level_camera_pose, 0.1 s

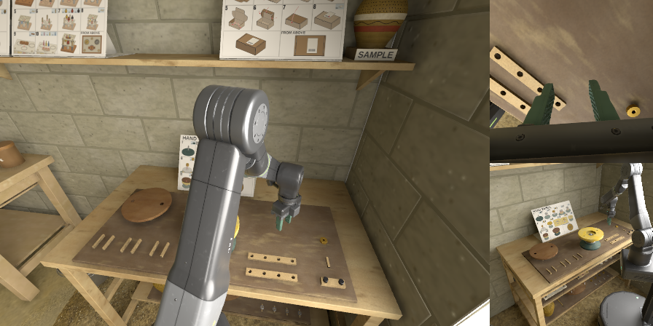R 146 605 521, -1 100 0, 74 0 67, 43. Base. Camera 730, 0 54 84, 100 0 0
R536651380499600500574500567043 B500500500

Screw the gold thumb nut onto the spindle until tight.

R549656380499600500568500574043
